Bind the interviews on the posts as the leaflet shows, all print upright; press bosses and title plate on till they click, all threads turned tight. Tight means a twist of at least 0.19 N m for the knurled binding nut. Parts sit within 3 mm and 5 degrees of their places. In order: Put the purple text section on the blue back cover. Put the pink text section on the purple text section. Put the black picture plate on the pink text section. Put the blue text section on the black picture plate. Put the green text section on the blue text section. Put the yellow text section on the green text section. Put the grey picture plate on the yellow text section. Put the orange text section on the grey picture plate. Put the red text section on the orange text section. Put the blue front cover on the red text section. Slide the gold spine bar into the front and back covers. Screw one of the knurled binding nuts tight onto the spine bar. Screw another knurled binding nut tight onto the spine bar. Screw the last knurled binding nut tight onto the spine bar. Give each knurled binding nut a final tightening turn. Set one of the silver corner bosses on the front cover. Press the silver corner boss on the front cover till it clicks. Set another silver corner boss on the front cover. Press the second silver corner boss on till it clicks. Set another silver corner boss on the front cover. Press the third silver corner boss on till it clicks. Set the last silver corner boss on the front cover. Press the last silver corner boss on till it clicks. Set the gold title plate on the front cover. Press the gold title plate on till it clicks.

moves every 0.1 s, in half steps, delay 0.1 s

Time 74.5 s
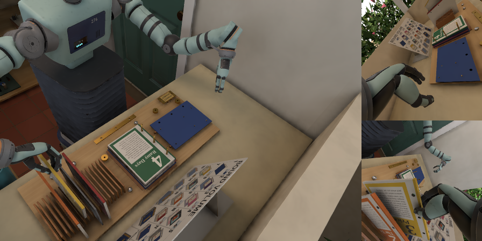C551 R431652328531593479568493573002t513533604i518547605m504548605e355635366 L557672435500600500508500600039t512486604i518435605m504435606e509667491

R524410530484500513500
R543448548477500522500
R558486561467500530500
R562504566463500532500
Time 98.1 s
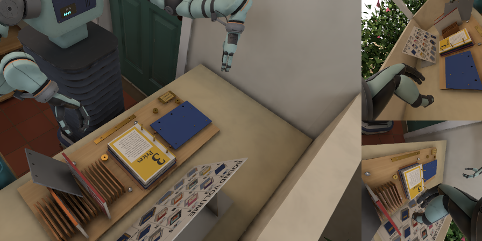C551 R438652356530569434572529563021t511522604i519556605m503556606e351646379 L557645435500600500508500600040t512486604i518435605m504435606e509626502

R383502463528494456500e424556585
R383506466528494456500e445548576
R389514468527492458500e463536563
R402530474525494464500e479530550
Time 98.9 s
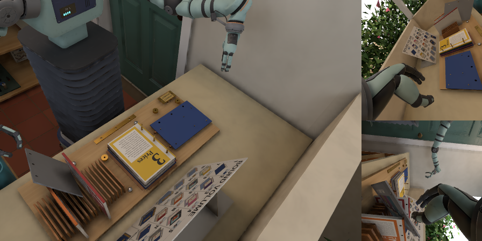C551 R399664345572559464563466569020t513523604i518555605m504556606e330664407 L557645435500600500508500600040t512486604i518435605m504435606e509625502

R513528503
R510512503
R503500503500500500500
L497496503
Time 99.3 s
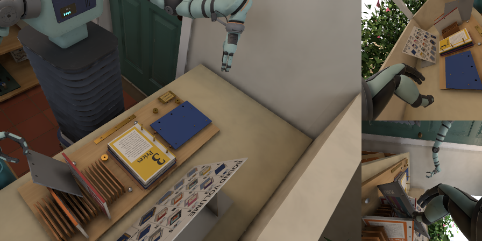C551 R400670345573559464563464569020t513523604i518555605m504556606e333668409 L557645435500600500508500600040t512486604i518435605m504435606e509625502

hold
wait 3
R502496504
hold
R501496506
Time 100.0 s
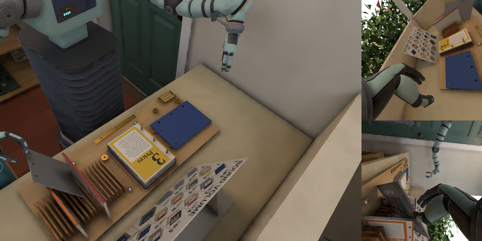C551 R401670345573559464563464569020t513523604i518555605m504556606e333668409 L557645435500600500508500600040t512486604i518435605m504435606e509625502

hold
R500496503
hold
R500498503501498498500
R504508501504494495500
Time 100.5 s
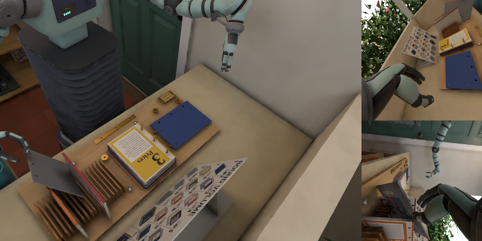C551 R401670345573559464563464569020t513523604i518555605m504556606e333668409 L557645435500600500508500600040t512486604i518435605m504435606e509625502

R509516502504494493500
R513516503
R515514504500498500500
R515512504
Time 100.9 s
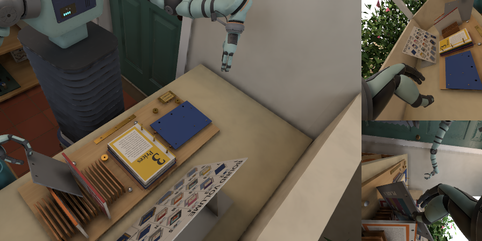C551 R403673345576557468559460570020t513523604i518555605m504556606e335669408 L557645435500600500508500600040t512486604i518435605m504435606e509625502

R512510505
R506504502
hold
R500496503
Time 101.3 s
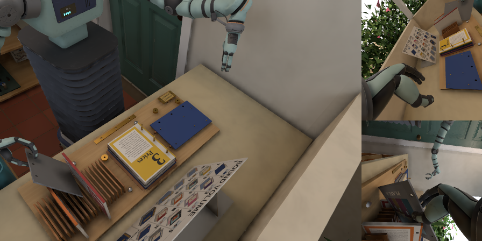C551 R405676345576557469559460571020t513523604i518555605m504556606e337670408 L557645435500600500508500600040t512486604i518435605m504435606e509625502

hold
Rt500503500i500497500m500495499
Rt500504500i500496500
Ri500495500m500495500
Rt500503500i500495500m500496500
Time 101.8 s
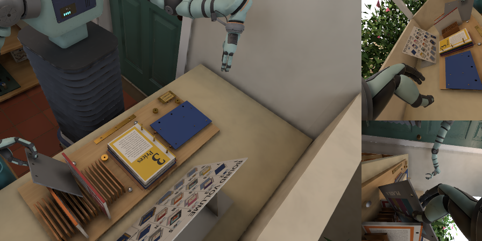C551 R405676345576557469559460570014t513526604i518553605m504552605e337670408 L557645435500600500508500600040t512486604i518435605m504435606e509625502

Rt500503500i500495500m500496500
Rt500503500i500495500m500495500
Rt500503500i500495500m500495500
Rt500503500i500498500m500495500
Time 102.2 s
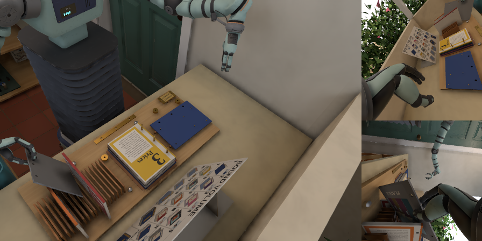C551 R405676345576557469559460570006t513529604i518548606m504547605e337670408 L557645435500600500508500600040t512486604i518435605m504435606e509625502

Rt499503501i500500499m500499500
Rt499503500
Rt500504500
Rt500505499i500499500m500498499
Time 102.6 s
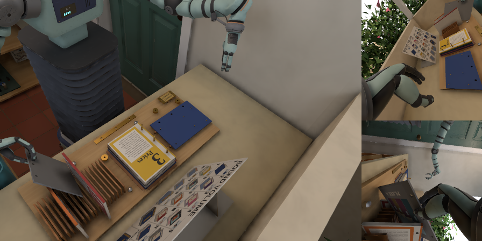C551 R405676345576557469559460571002t513532605i518548605m504546606e337670408 L557645435500600500508500600040t512486604i518435605m504435606e509625502

Rt501513495i499492497m500494497
Rt503522489i498485493m500490495
R500494503t504527486i498481491m501488494
R500484503m501489494
R497476503i501483492
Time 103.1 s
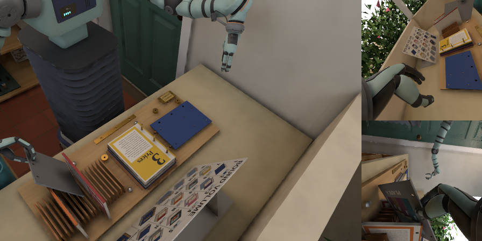C551 R406675345576557469559460571000t513534604i516545604m505545605e337670408 L557645435500600500508500600040t512486604i518435605m504435606e509625502

R497472503t502526486i499484492
R499468502
R499456502
R497446500
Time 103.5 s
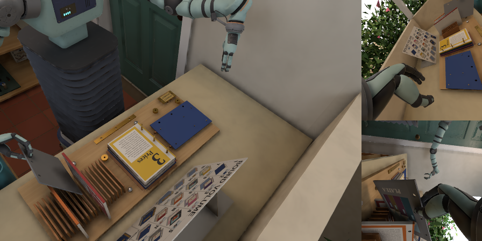C551 R405669345576557469559461570000t513534604i518545604m504544605e336668407 L557645435500600500508500600040t512486604i518435605m504435606e509625502

R496444502
R496446502
R497452500
R499460502500500497500
